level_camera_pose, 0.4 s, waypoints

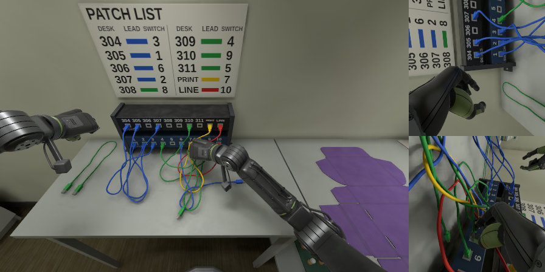R -19 468 443, -1 57 82, -100 0 -1, 0, tips 15 38 124, 16 57 125, 6 43 74, -9 40 66, -21 39 60. L -406 340 391, -55 71 44, -62 0 -78, 16, tips 15 -25 124, 15 -68 125, 6 -44 74, -10 -40 66, -22 -39 59. Base. Head 0 42. Camera 1352, 0 66 75, 100 0 0
R495617361499557582400500499000t500500500i500500500m500500500r500500500l500500500 L399585348445571544438500422016t500500500i500500500m500500500r500500500l500500500 B500500500 E500500

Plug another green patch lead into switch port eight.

R495617361500557582400500500000t501512496i502489497m500500496r499501497l501501496 L398585348445571544438500422016i499500500
